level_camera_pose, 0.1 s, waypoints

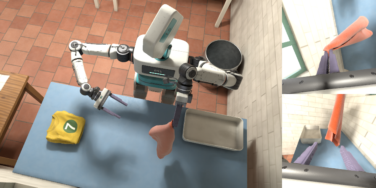R -108 1223 430, 85 31 -42, -44 0 -90, 80. L 170 954 272, -14 71 -69, 22 70 68, 4. Base. Camera 1536, 1 91 41, 100 -1 0
R473806358585531458456500410080 L542739318486571431522570568004 B500500500

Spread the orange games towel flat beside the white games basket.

R473806358585532458455500411080 L542739318486572432522569569006
